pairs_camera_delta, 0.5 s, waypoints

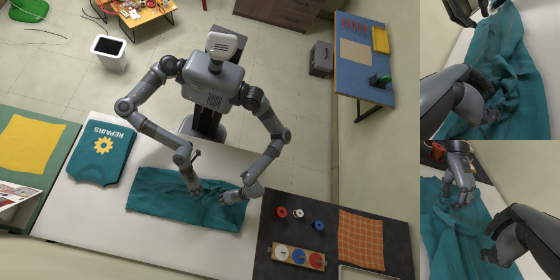R -77 240 1201, -7 46 88, 50 79 -37, 26, tips 17 25 123, 25 68 125, 6 68 124, -14 68 121. L 92 319 1288, -13 38 91, 96 -19 21, 29, tips 17 -24 124, 26 -69 125, 6 -69 125, -15 -70 121. Base. Camera 1324, 13 -38 -92

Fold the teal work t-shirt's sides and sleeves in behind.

R: position x=+0 y=+0 z=+0 grip=+1 thumb thumb_x=+0 thumb_y=+0 thumb_z=+0 index index_x=+0 index_y=+0 index_z=+0 middle middle_x=+0 middle_y=+0 middle_z=+0 ring ring_x=+0 ring_y=+0 ring_z=+0 | L: position x=+0 y=+0 z=-1 rotation rx=+0.3 ry=-0.6 rz=-0.3 grip=-19 thumb thumb_x=+0 thumb_y=-11 thumb_z=+0 index index_x=-1 index_y=+9 index_z=+0 middle middle_x=+0 middle_y=+9 middle_z=+0 ring ring_x=+1 ring_y=+11 ring_z=+0
